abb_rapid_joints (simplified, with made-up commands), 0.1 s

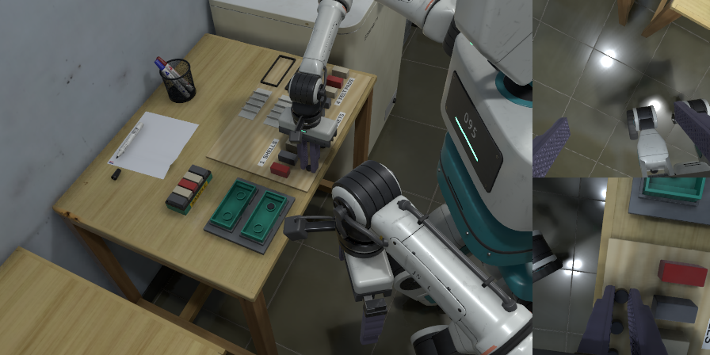R joints 100 59 -121 119 -97 68 5, 380 -269 24, 0 0 -100, 82 -58 0, 17. L joints 127 49 -101 110 118 -98 61, 385 214 299, 0 0 -100, 0 -100 0, 128. Torso joints 303. Base. Camera 493 542 1036, 0 -62 -79, -99 13 -10
T_ROB_R: MoveAbsJ [99.6,59.3,-120.6,119.3,-97.1,68.2,5.4], v10, fine, tool0;
T_ROB_R: g_MoveTo 16.8;
T_ROB_L: MoveAbsJ [126.9,49.3,-100.6,110.3,118.4,-98.3,60.8], v10, fine, tool0;
T_ROB_L: g_MoveTo 128.0;
Set_torso [303.3];
Set_base [0.0,0.0,0.0];

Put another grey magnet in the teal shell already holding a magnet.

T_ROB_R: MoveAbsJ [99.8,59.0,-120.3,119.1,-96.7,68.4,5.4], v20, fine, tool0;
T_ROB_R: g_MoveTo 13.8;
Set_base [-0.1,0.0,0.0];
